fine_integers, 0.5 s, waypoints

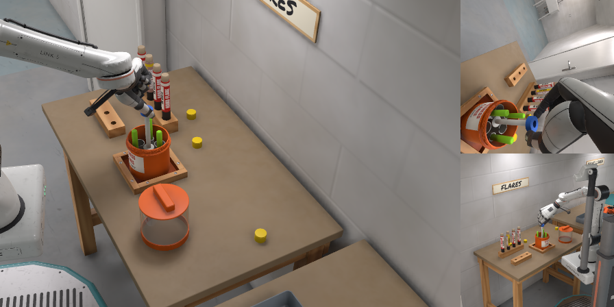R 485 185 232, 51 16 -84, -31 95 -1, 18, tips 21 38 176, 21 91 178, 9 62 101, -14 58 89, -31 57 81. Camera 409 -1142 1192, 18 74 -65, 98 -20 5
48522,18545,23188,-4011,25465,1072,1784,2132,3755,17637,2144,9134,17801,928,6205,10086,-1373,5797,8886,-3063,5667,8092

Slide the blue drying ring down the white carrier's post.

48468,18562,19727,-4024,25452,1070,1429,2135,4003,17675,2141,8946,17750,910,6160,10142,-1378,5808,8857,-3035,5666,8091
